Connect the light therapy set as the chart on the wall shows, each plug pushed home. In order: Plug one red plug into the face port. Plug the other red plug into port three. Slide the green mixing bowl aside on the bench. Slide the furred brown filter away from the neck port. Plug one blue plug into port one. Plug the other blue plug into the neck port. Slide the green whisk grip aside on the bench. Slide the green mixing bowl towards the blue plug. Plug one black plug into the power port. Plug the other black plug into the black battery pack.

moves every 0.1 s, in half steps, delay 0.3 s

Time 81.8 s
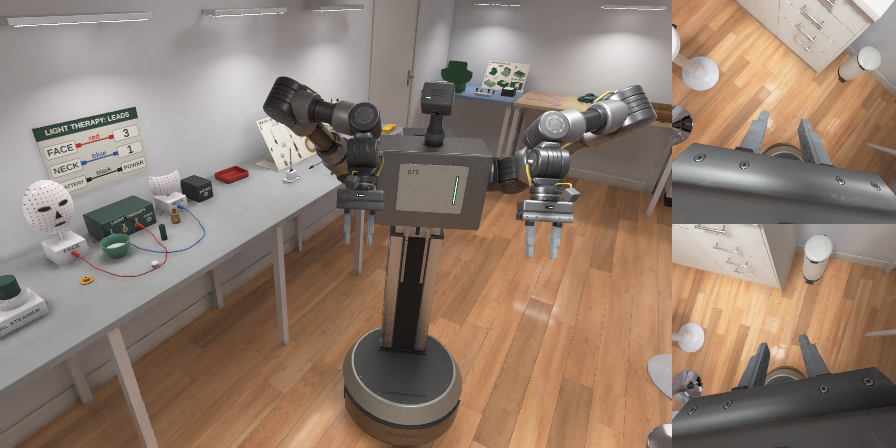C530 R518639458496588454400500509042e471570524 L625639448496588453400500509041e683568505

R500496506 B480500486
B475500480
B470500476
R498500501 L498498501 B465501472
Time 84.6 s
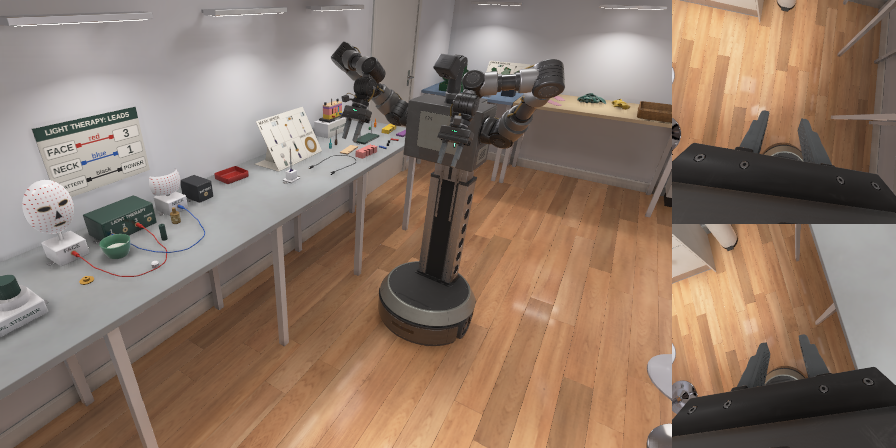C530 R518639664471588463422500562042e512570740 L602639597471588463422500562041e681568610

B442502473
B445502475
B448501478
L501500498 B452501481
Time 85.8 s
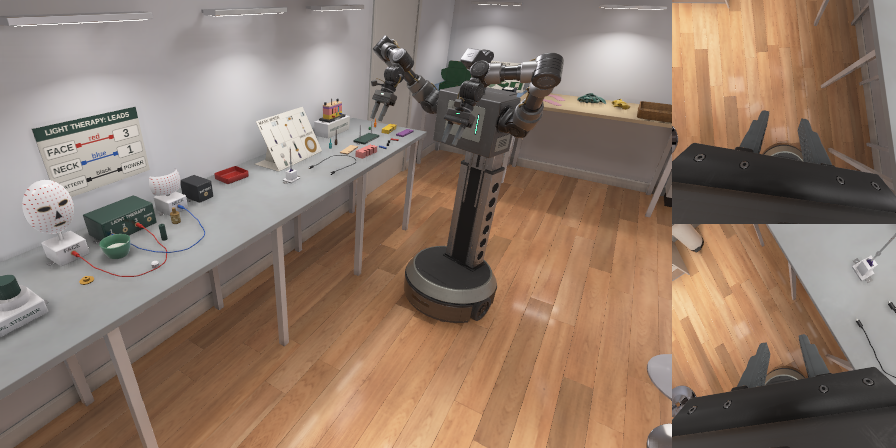C530 R550639736464588470437500578042e563570816 L617639653464588470437500577041e698568651

hold
L497502497
R498502499
hold
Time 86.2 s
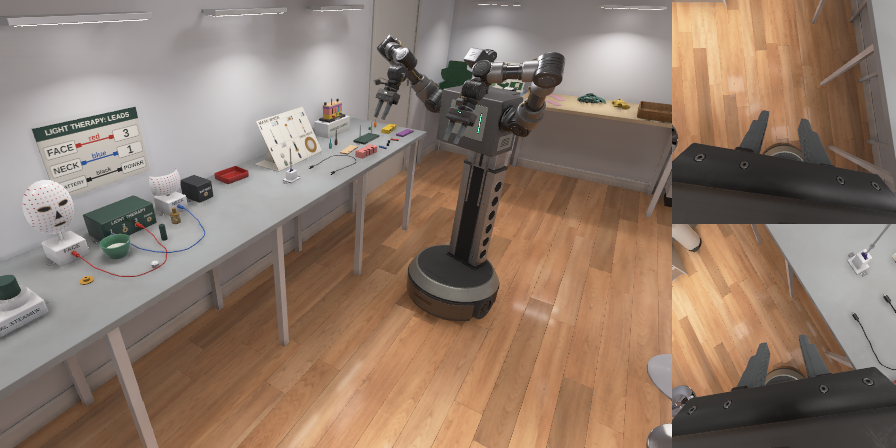C530 R554639742464588471438500579042e569570822 L620639658463588470438500578041e701568655

hold
hold
hold
hold
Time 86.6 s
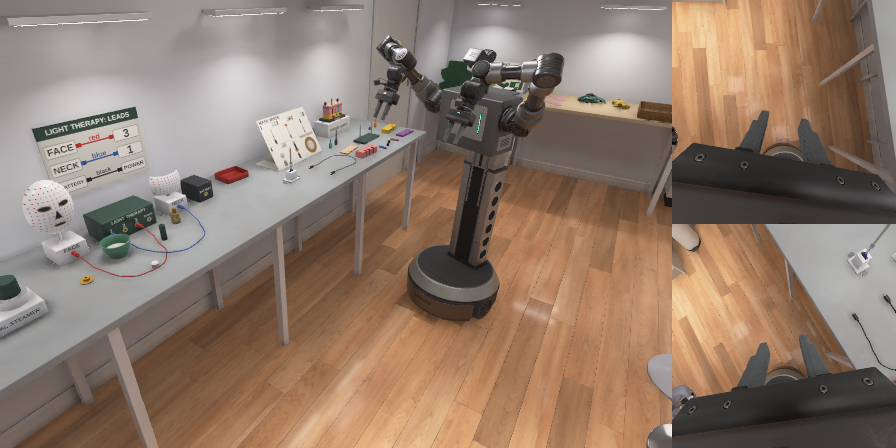C530 R554639742464589471438500579042e569570822 L619639658463588471438500579041e701568655

hold
B501500498
B505500491
B510500480
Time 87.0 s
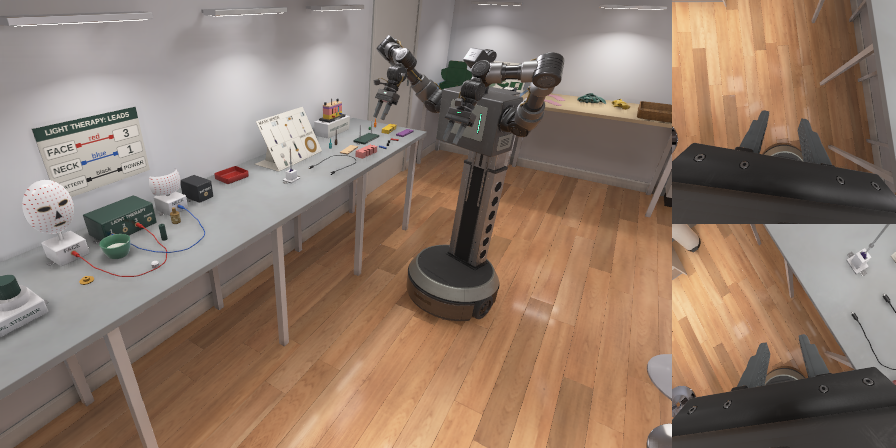C530 R554639743464589471438500579042e569570823 L619639658463588471438500579041e701568655

B515500469
R494504500 L492502500 B520499460
B525499450
R495502503 B529498443
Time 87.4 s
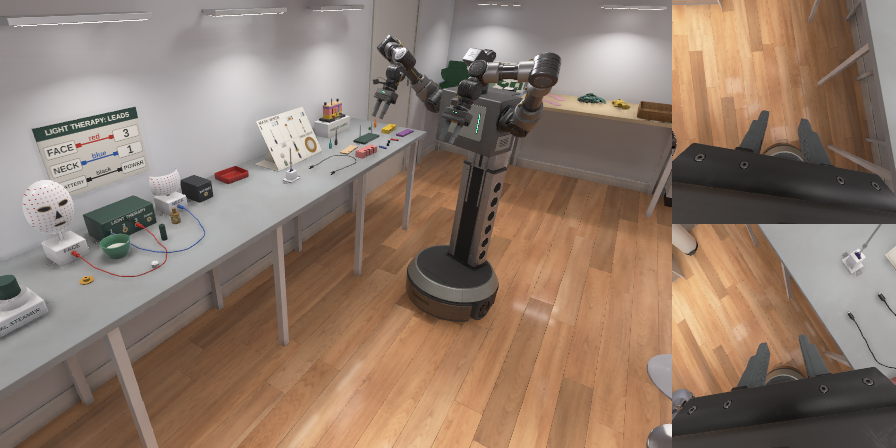C530 R551638746462588472441500581042e569570824 L614639659462588472441500581041e696568653

R497500503 L497500503 B532498436
B536498430
B538497426
B540497421
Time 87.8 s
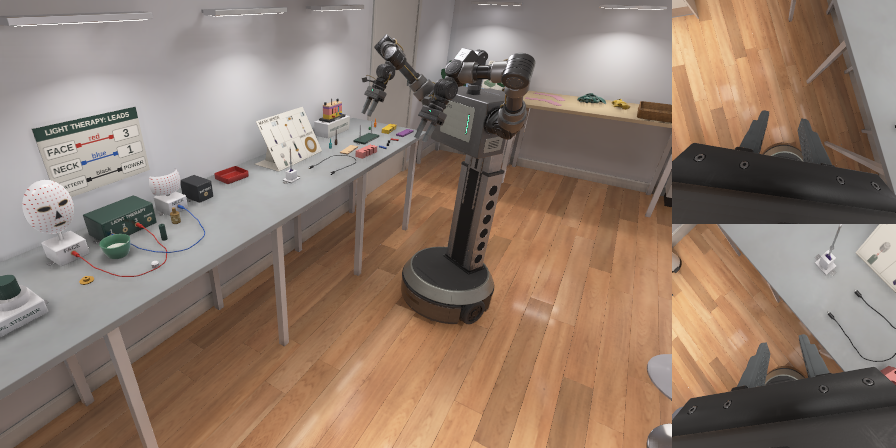C530 R537639761459588478454500589042e567570835 L586639666458588478454500589041e670568648

B542496418
R501500504 B544496417
B543496418
B542496420
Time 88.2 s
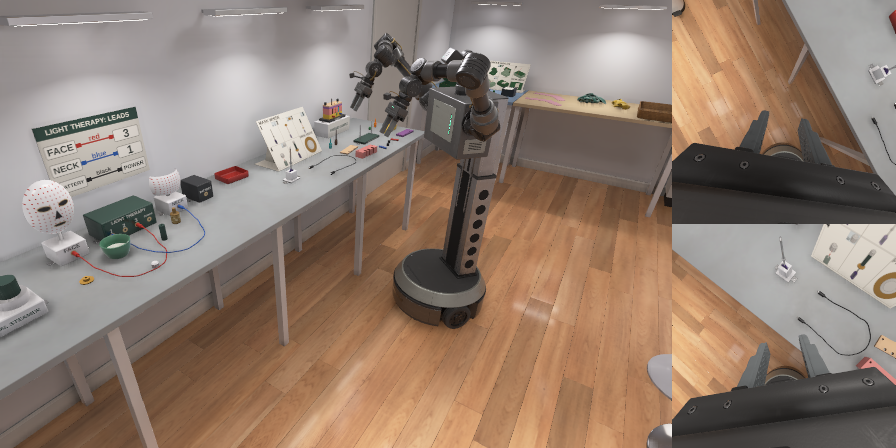C530 R522639787455589488474500597042e568570852 L549639683455588488474500597041e628568648

B542496420
B540497424
B537497430
B535497435
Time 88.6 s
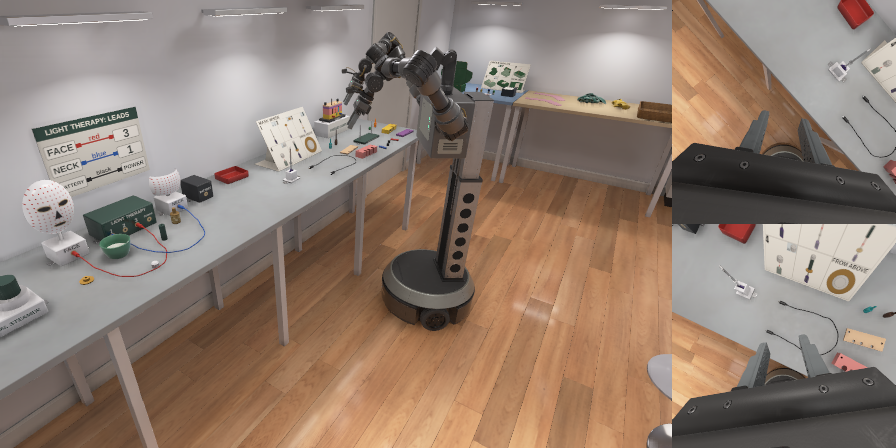C530 R513639820454589499499500600042e574570871 L514639712453588499499500600041e582568658

R502498499 B532498441
B527498450
L503498497 B523498456
B519498464
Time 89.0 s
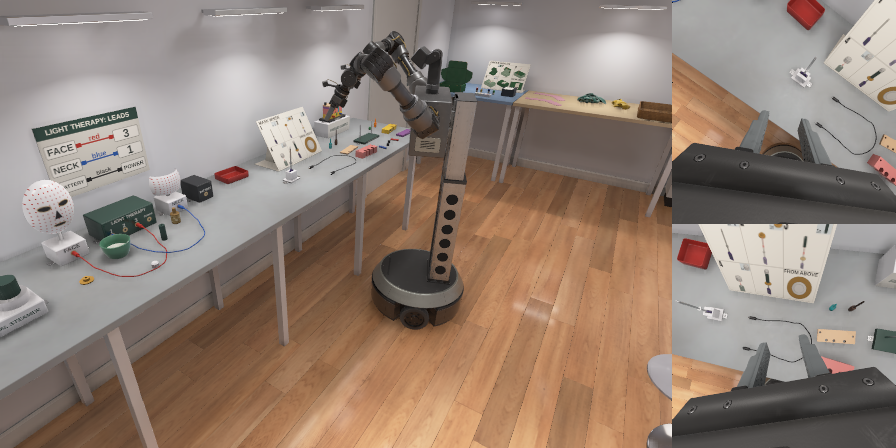C530 R512639845454589508518500598042e582570887 L492639740454588508518500598041e543568677

R503498497 B514499475
B509499484
R500498494 L502498492 B504499492
hold
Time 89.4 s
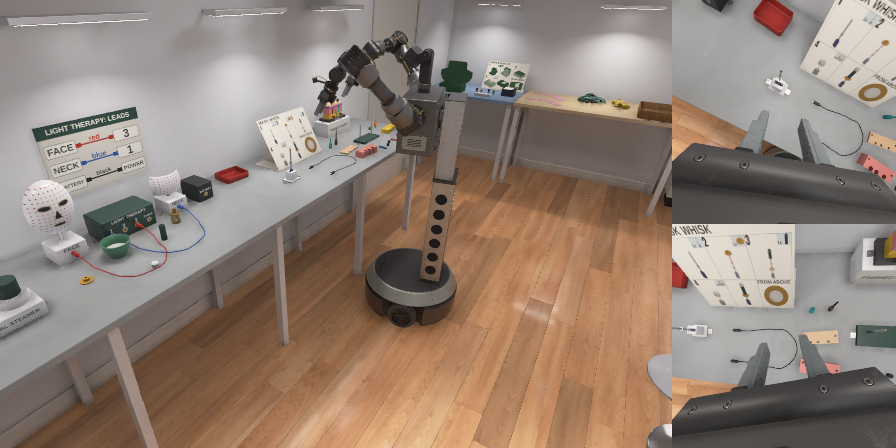C530 R513639865456589514532501595042e589570895 L478639763456588515532501595041e522568692

hold
hold
hold
hold
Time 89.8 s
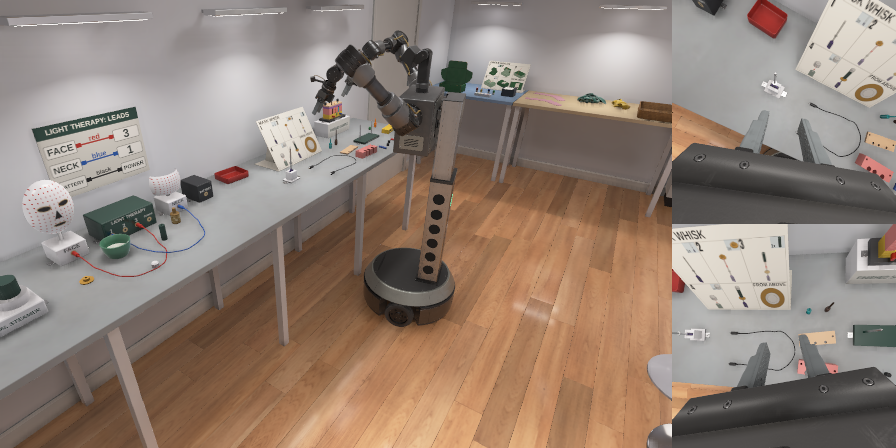C530 R513639866456589515534500594042e589570896 L477639765456588515534500594041e517568695

hold
hold
L502500499
hold
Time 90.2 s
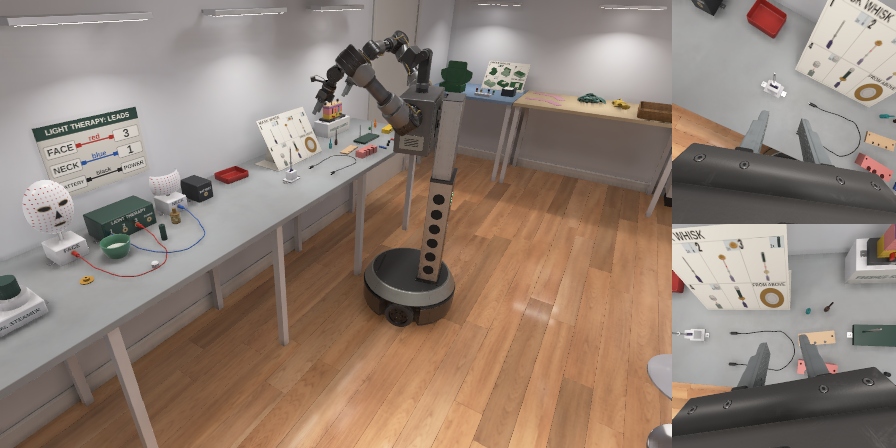C530 R513639867456589515534500594042e589570896 L477639766456588516534500594041e517568695

hold
R492512492501494498500 L504512507501494498500 B500500500
R482524481501486496500 L509526513501486496500
R467544468500476494500 L517544523500476494500
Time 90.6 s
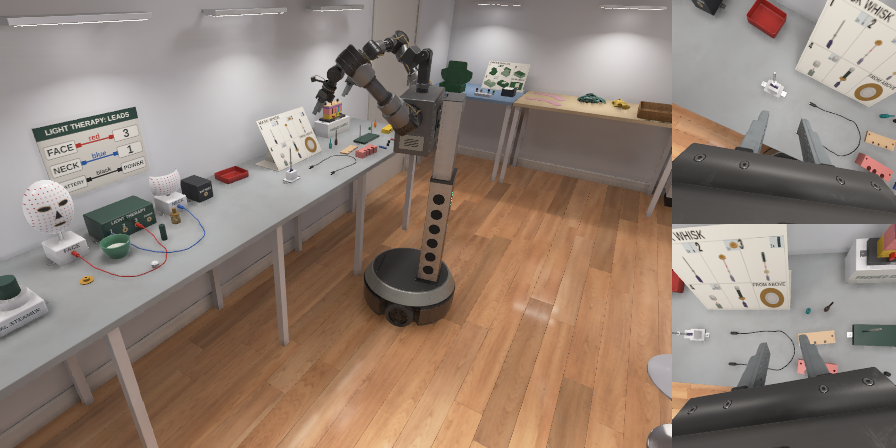C530 R514639867456588516534500594042e590570896 L477639766456588516534500594041e517568696

R457556459500470492500 L521556530500470492500
R452566454500464492500 L525566536500464492500
R452566450500462494500 L527568536500462492500
R452566448500460494500 L530568535500462494500e482516588
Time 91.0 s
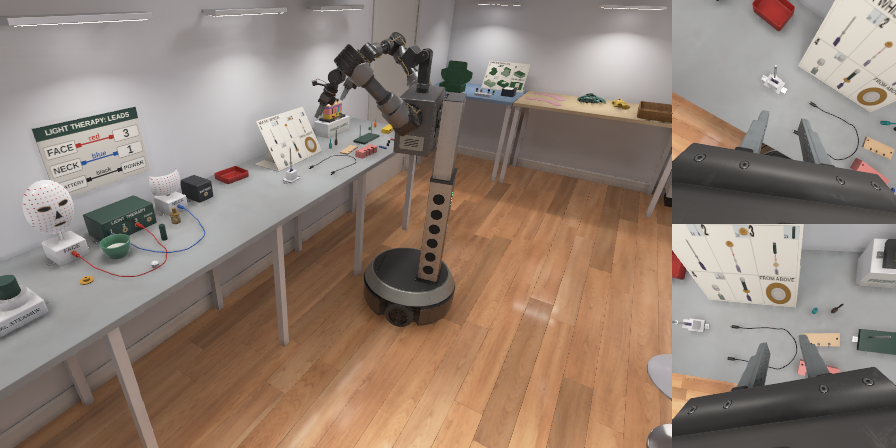C530 R509645862458590511523499597042e585572895 L480645769457590511523499597041e515568701

R453566450499462496500 L529566537502464494500e494510592
R453566450499462496500 L527568536501462496500e503508594
R453566450499460498500 L528568535499462496500e500520593
R453568450498460499500 L528568535499462496500e494534592
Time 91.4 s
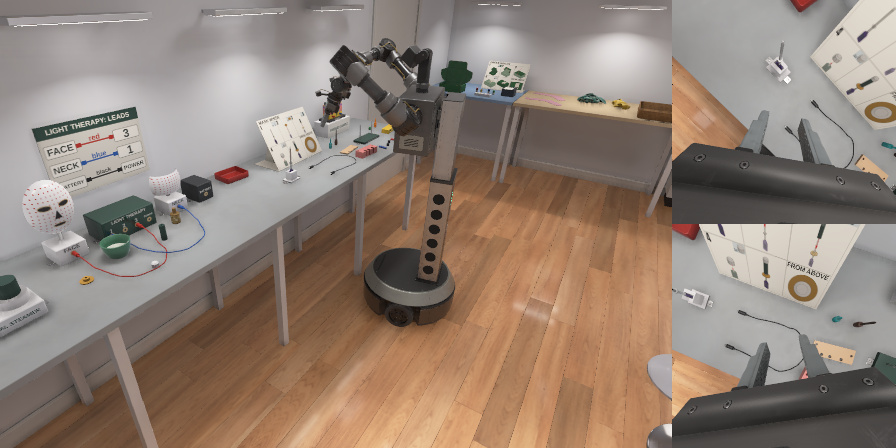C530 R499658852461592500496498600042e572580893 L485659776460592500496499600041e511571718

R453568450498462499500 L528568535499462498500
R455568451498462499500 L526568534498462499500
R458570449498460501500e454550471 L526570534498462499500
R461570454497462503500 L525568532498462499500
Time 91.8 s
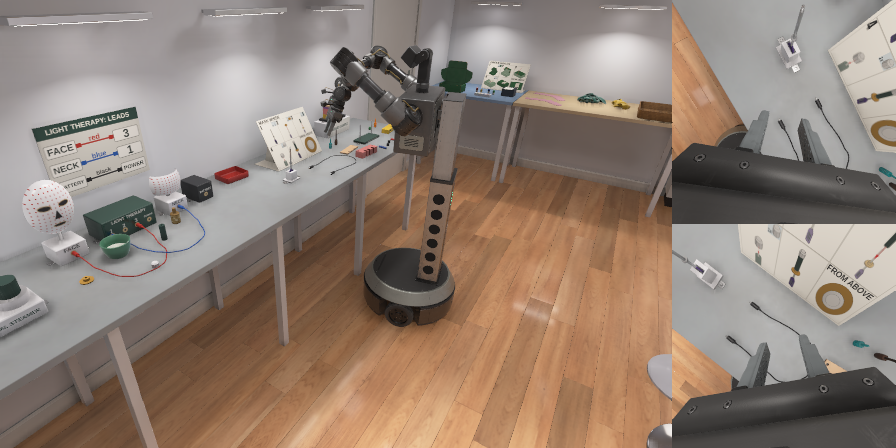C530 R490672842465593489469500595042e561589889 L491673784464593489470499595041e511575737

R461574452497462503500 L527572530498462501500
R465576455497462503500 L524572527497462503500
R468578456495462503500 L520574524497464503500
R472580459495462505500 L518576519496464505500e506568562
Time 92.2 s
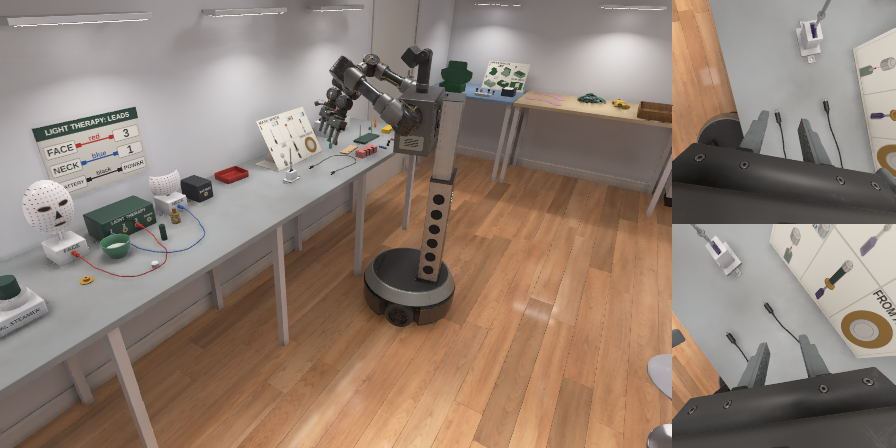C530 R481687832469593479445501583042e551600883 L496687790469593478445501583041e510586754

R476580460494464507500 L515578514496464505500e508570556
R477584461496470507500 L511582507496468505500
R479584463496478505500 L506584502497476503500
R482568468 L501570498499488502500
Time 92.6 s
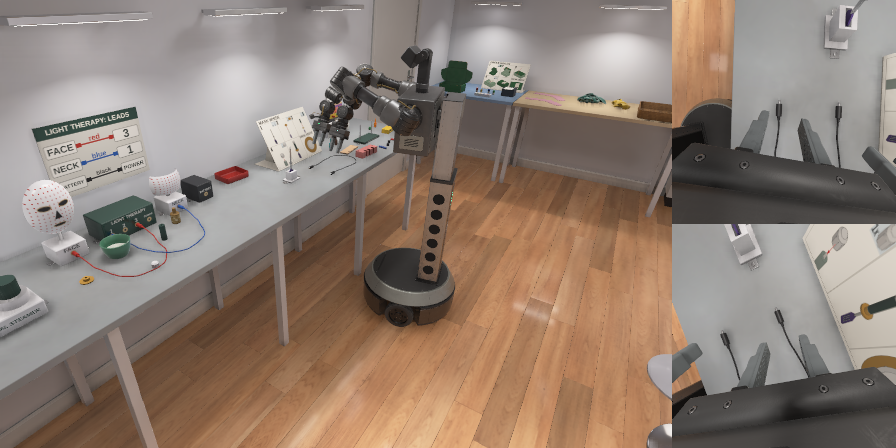C530 R474703823474591468424501565042e543613877 L500703795473591468425501566041e511600768

R488550476 L499554498
R493526488 L500528500
L502510501
hold
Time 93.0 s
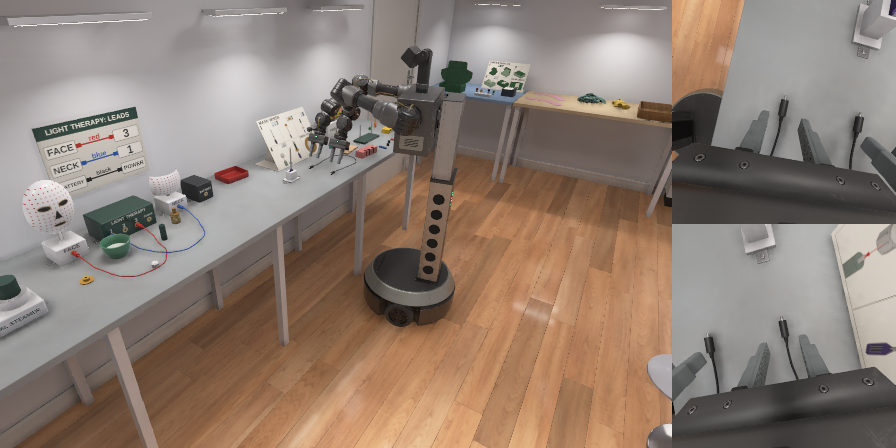C530 R470718817476590463416501555042e537626870 L501718795477590463416501555041e511615775

hold
R500500500
hold
hold
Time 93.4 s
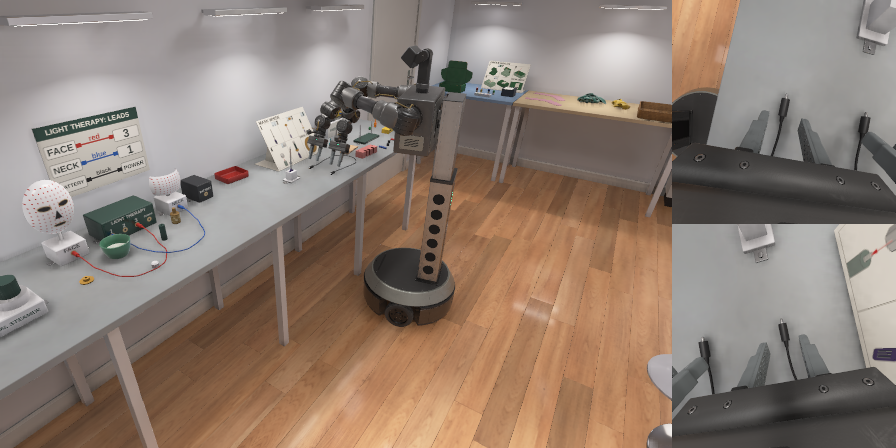C530 R470720816476590463417500555042e537629868 L501721795476590463416500555041e510618776

R499508496 L499508496
R494520492 L496520491
R490536485 L492534483
R488544482502498501500 L487542480499500502500
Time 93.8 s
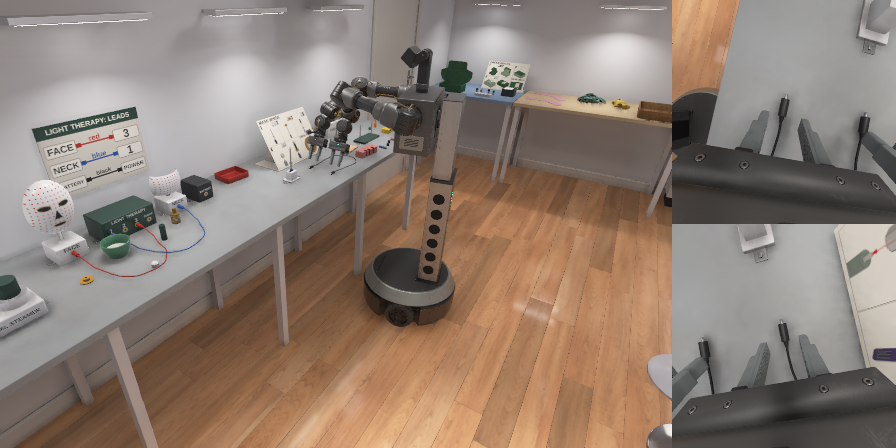C530 R470721816476590463417500555042e537629868 L501721795476590464416500555041e510618776

R490540483 L488540482
R493528488 L493530488
R497514495 L498514493
hold
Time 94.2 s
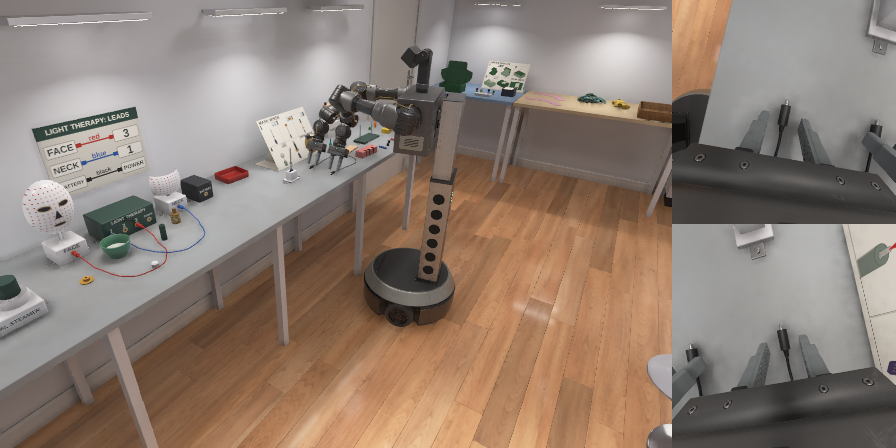C530 R468728813476590463416500554042e535634864 L499728792476590463416500555041e508623775

L500500500
hold
hold
hold
R500498500500500500460 L500500500500500500460
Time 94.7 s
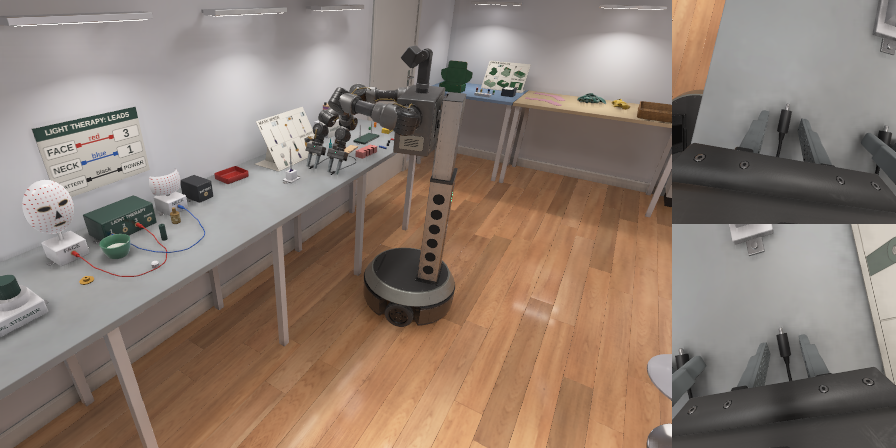C530 R467731812476590464416500554042e534637861 L498731791475590463416499555041e508626774

R500498500500500500460 L500498500500500500460
R501500498500500500460 L500500500500500500460
R501500498500500500465 L501500498500500500464
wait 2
R500496500 L501496502
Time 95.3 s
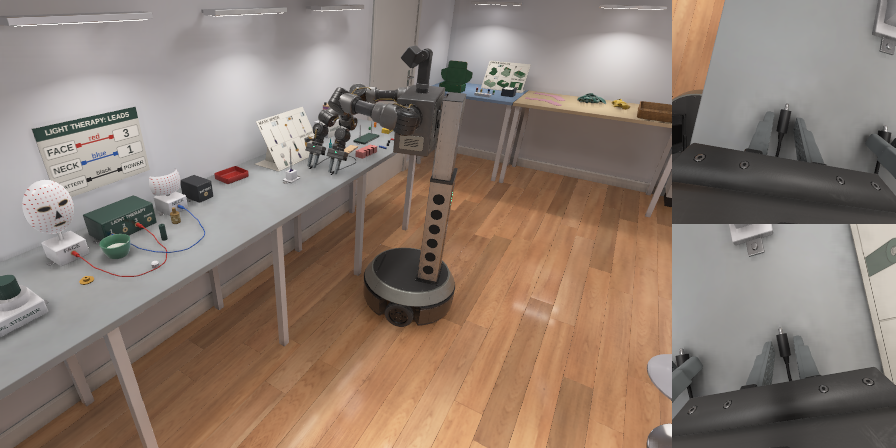C530 R467731812476590464416500555021e534637861 L498731791475590463416500555022e508626774

R499480502 L501478502e504478501
R501456502 L501456502e503462497
R506426508500502500500 L504428507501504498500e508436494
R510402515501508498500 L509410513501510498500e511426491
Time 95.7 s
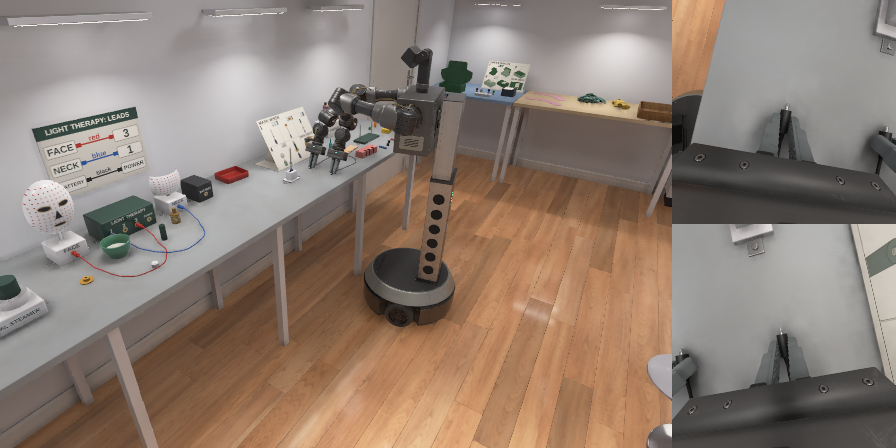C530 R467730811476590464416500555013e534637861 L498731791475590463416500555013e508626774

R511390522501520496500 L509398519503522497500e513414483
R512386524504530495500 L511398520504532495500e515412477
R512388524506536493500 L509400521504536493500
R512388524506540493500e524412504 L509400519504538495500
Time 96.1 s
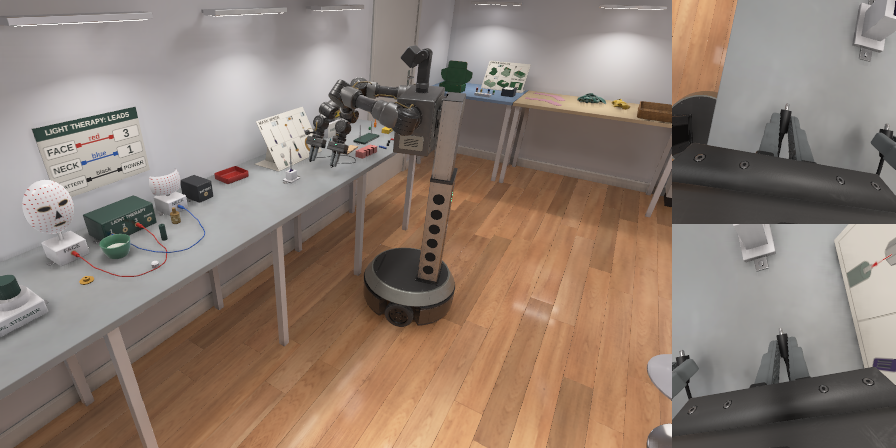C530 R468717813475590464417500556013e536627865 L499718792475590465418500558013e509614773

R515392527504540495500e527418507 L506402516503538497500
R522392533503540497500e534420513 L505400514503540497500
R530396541503540497500 L500400506503540497500
R537402547502540499500 L494400498502540499500
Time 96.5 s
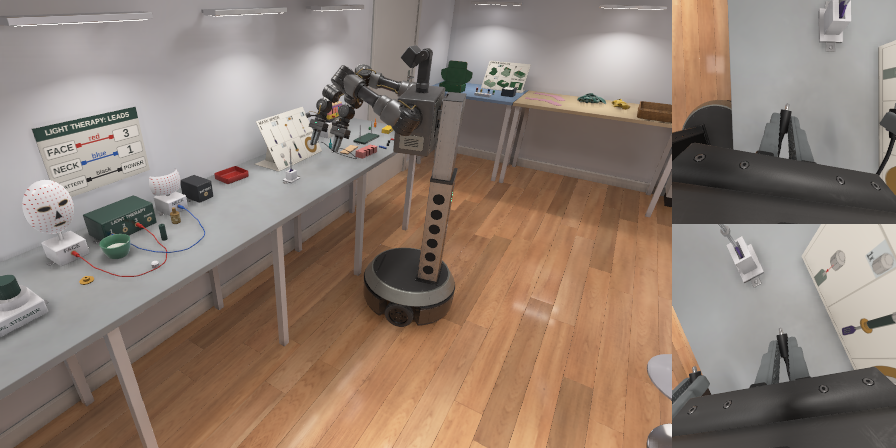C530 R470695818471592473433501574013e540610869 L501697797471592474434501575013e512597767

R544410553502540499500 L485402486502538501500
R550416559502542499500 L478406473502540501500
R557426565502540501500 L471416461501540502500e511440406
R564432571501540502500 L464422451501540502500e509448399
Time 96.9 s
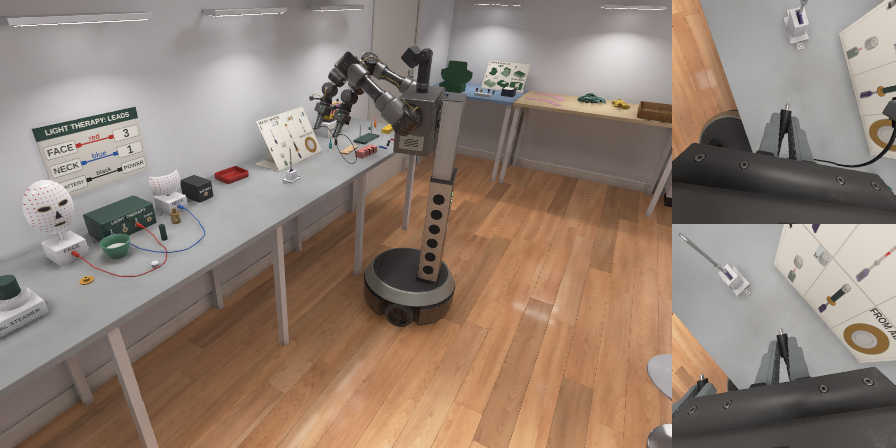C530 R476673826466593484457500590013e548595873 L501677798466593485458500591013e516581757

R569440575501540502500 L458430441501538504500
R572446578501540504500 L453438436501538504500
R571452575501540504500e571464542 L452446433500538506500
R572452578501540504500e574464539 L450448431498538508500
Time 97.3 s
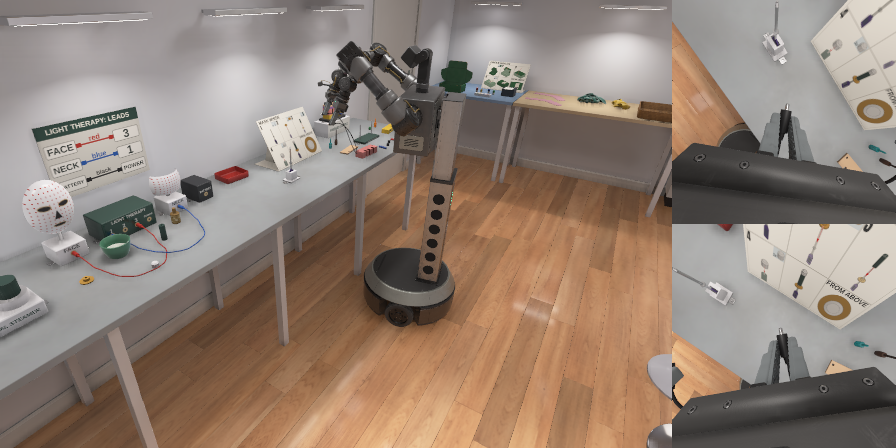C530 R487658839462592495484499599013e560584882 L495659791462592496485498599013e518568739

R571454575500540506500e581460530 L452448431498538508500
R569454573500538508500e584458525 L456450434500536508500
R557464559500530506500e569470519 L464462449500528508500
R540474542499520504500e548482515 L473472464498520508500
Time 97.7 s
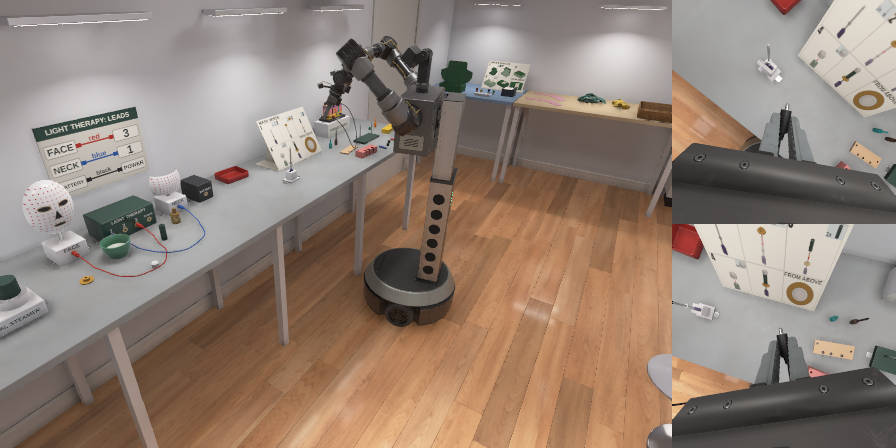C530 R502647854458591506512499599013e575576891 L486648778459591507513498599013e518565715

R521488522499510502500e523494508 L484486481499510504500
R505498512500504500500e508498502
R499502504
hold
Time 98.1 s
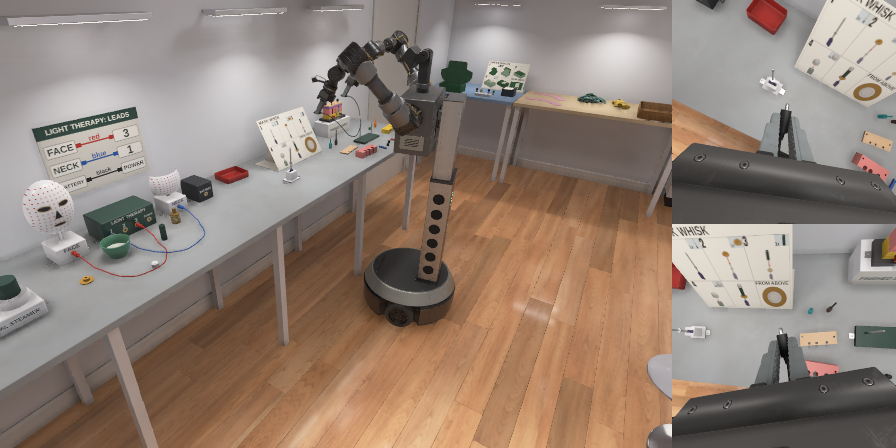C530 R513640865456588515532500595013e589570896 L479640768457589515532499595013e519566697

hold
hold
hold
R501500498
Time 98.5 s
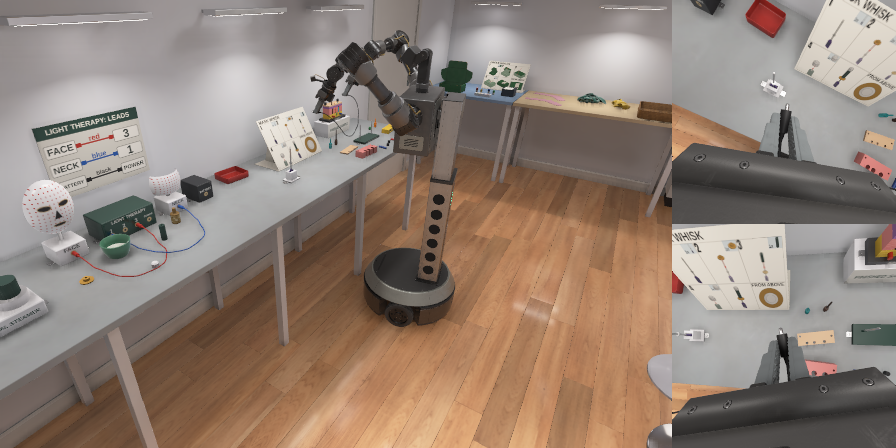C530 R514639867456588516535500594013e590570896 L477639766456588516534500594013e520566696

hold
L500500500500502500500
hold
hold
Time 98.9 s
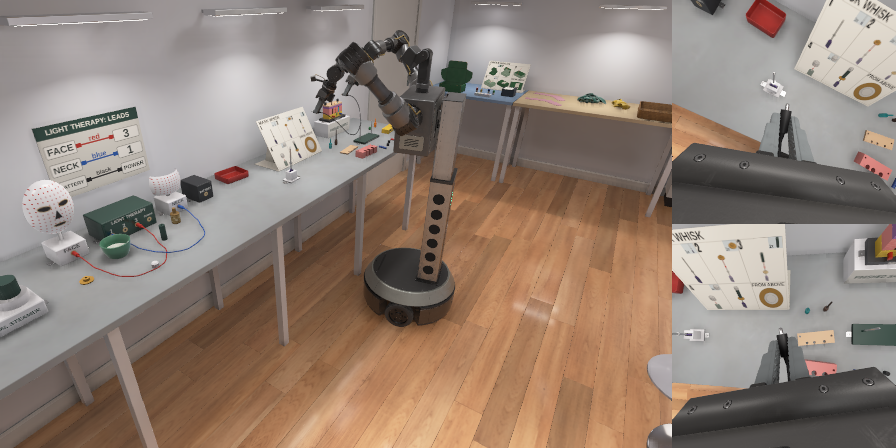C530 R514639867456588516535500594013e590570896 L477639766456588516534500594013e520566696

hold
hold
B499500502
B494500509
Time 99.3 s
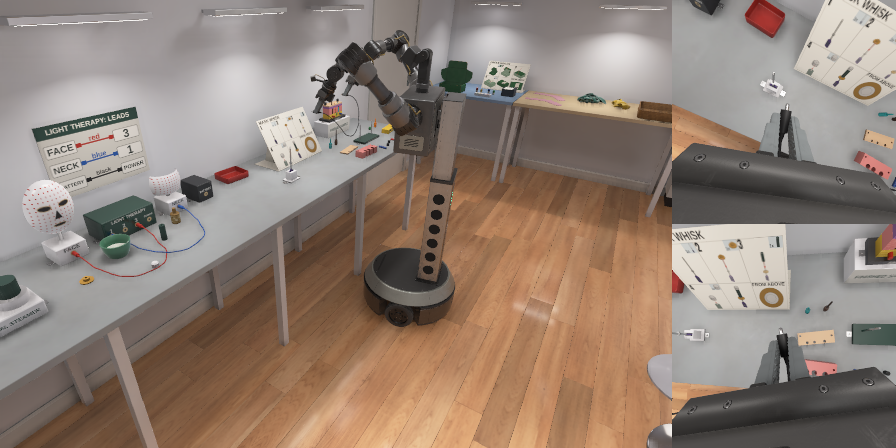C530 R514639867456588516534500594013e590569896 L477639766456588516535500594013e520566696

B488500518
B481500528
L506496493 B475499537
R504496495 B469499546
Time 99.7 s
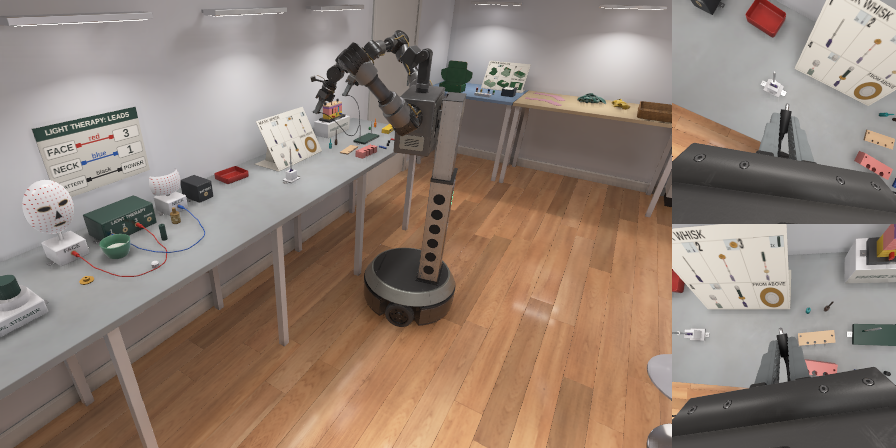C530 R514639866456588515533500594013e590569895 L478639765456589516534500594013e521566694

L504498495 B464498553
B459498560
R502500499 L502498499500498500500 B455497567
B452497571
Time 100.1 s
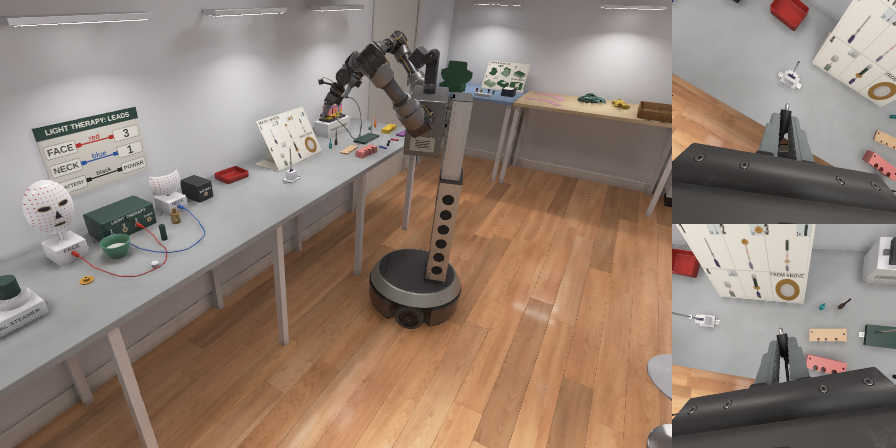C530 R514639853455588511525500597013e586569888 L487639749455589512525500597013e540566681

L504498499 B449496576
B446496579
B445496580
B445496581
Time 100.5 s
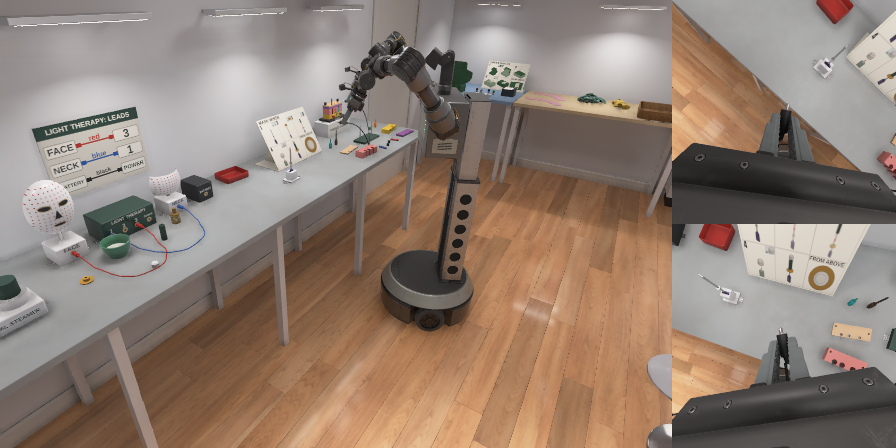C530 R519639823453588502504500600013e582569874 L514639716454589502504500600013e577566662

R501498502 B445496582
B446496580
B449496576
B450496574
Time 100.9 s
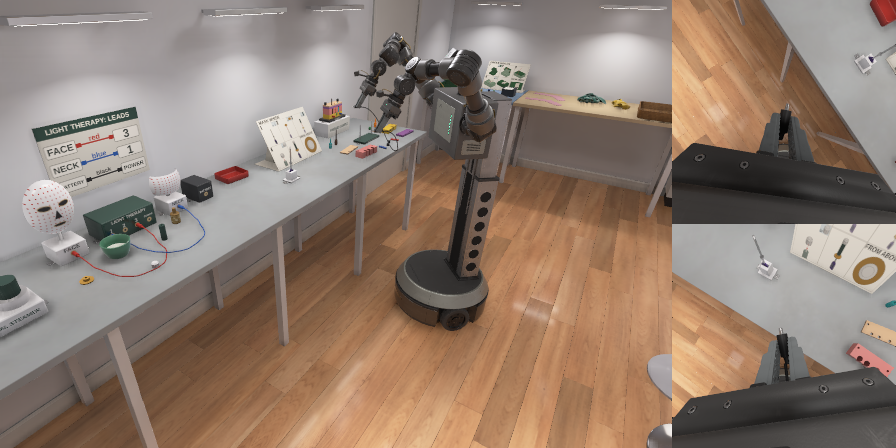C530 R532639792454588491480500598013e581569857 L554639687454589491480500598013e627566649

B454497567
B458497561
R497502503 B463497555
L496500501 B468498547
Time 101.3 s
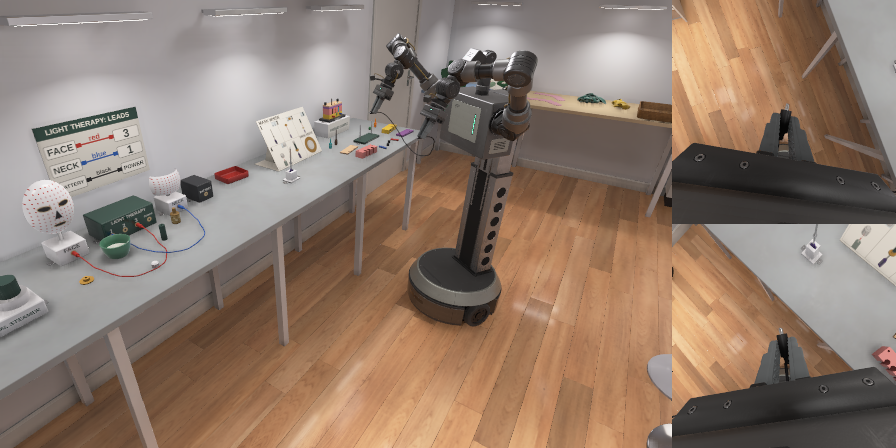C530 R552638765458588480458500591013e584569840 L597639668458588480457500590013e677566649

R496502501 B473498537
L496500501 B480499528
R495502503 B486499521
L493502502 B493499512
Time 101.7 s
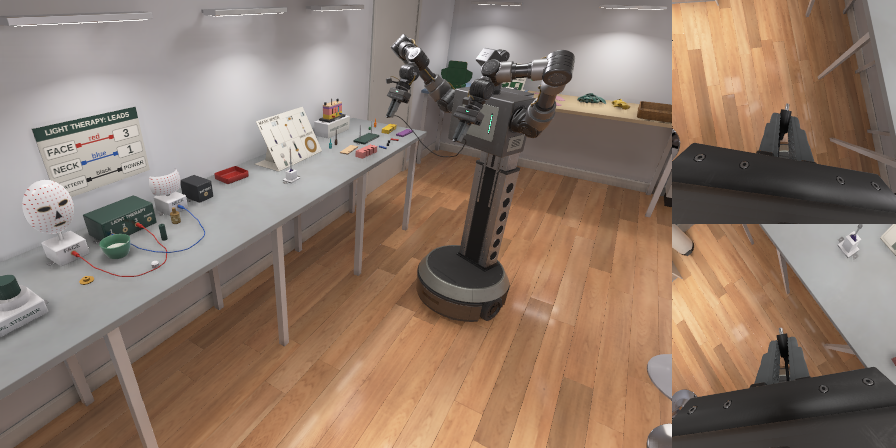C530 R569638749462588473443500582013e589569828 L631639661462588473442500582013e713566656

R494502500 B500499507
B508499509
R496502499 B516499517
B524500527
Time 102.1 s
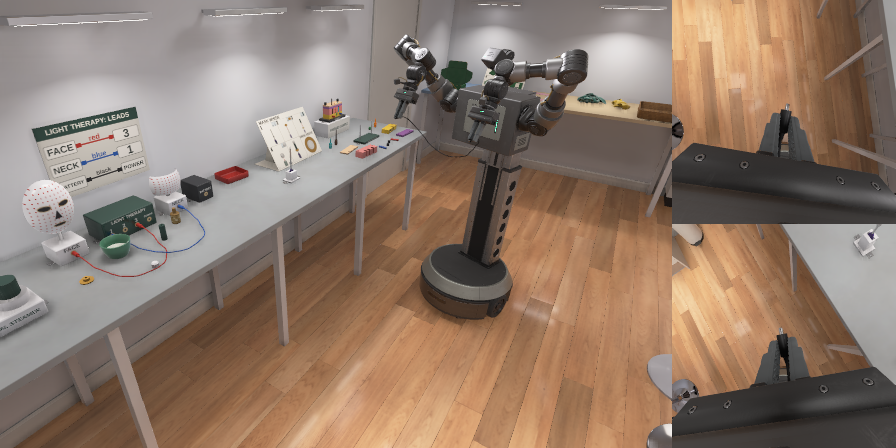C530 R577638745463588471438500578013e591569825 L643638661463588471438500578013e725566661

R500502494 L500502494 B532501537
B540501543
L502502494 B548502548
R497502495 B554503554
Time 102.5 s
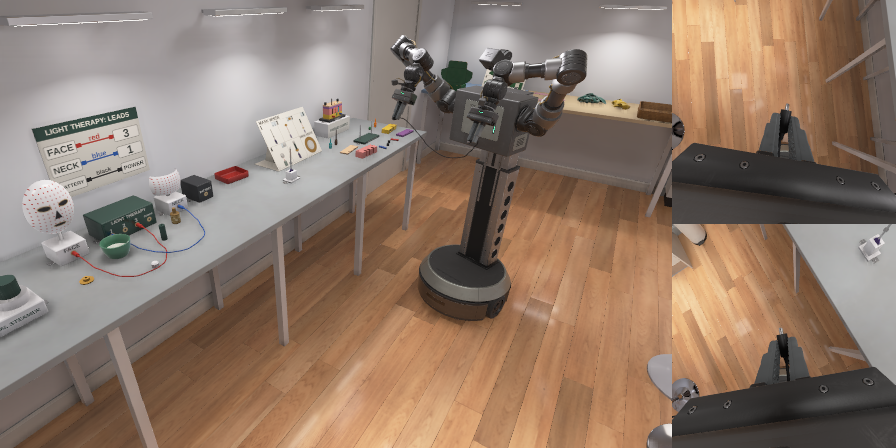C530 R574638741464588470436500577013e585570818 L642638658464588470436500577013e724566657

B558503559
B563504561
B567505565
B569505566
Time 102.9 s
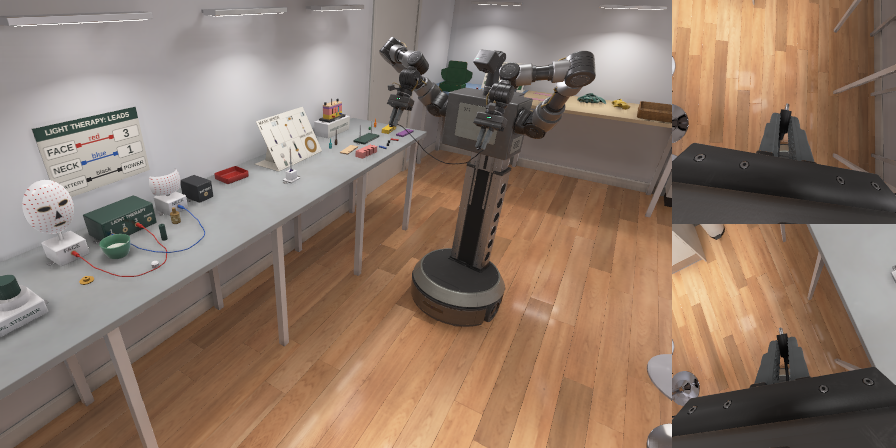C530 R566639707469588465426500567013e568569788 L645639635469588465426500567013e726566647

B571505565
L502500499 B572505566
B572505566
B570505563
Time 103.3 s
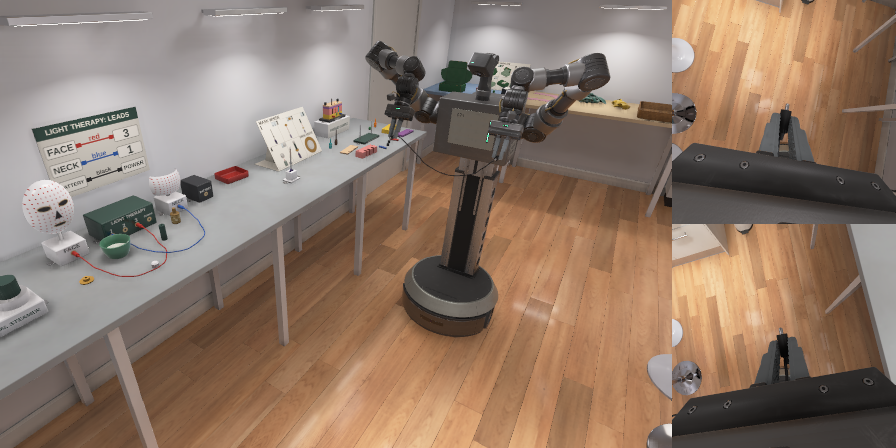C530 R562639662476588460415500553013e549570742 L653639605476588460415500552013e731566632

B567505560
B564504557
B560504552
B555503547
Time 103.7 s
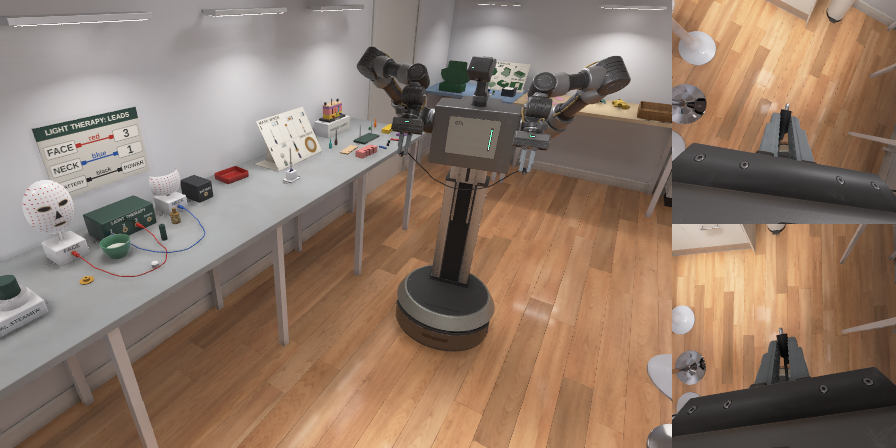C530 R567639613484588456406500535013e539570689 L668639575484589457406500535013e739566617

B549503542
B542502536
L501498504 B534502529
B526502522
